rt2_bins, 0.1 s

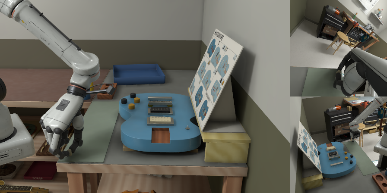R 240 -340 9, 0 0 -100, -91 -41 0, 0, tips 24 52 153, 26 80 156, 9 62 95, -14 57 85, -30 57 77. Base. Camera -5 -1145 512, 52 78 -35, 83 -56 0

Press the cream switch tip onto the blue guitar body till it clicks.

0 128 128 141 128 129 134 254 128 128 128 128 128 128 128 128 127 128 128 127 128 128 127 128 128 128
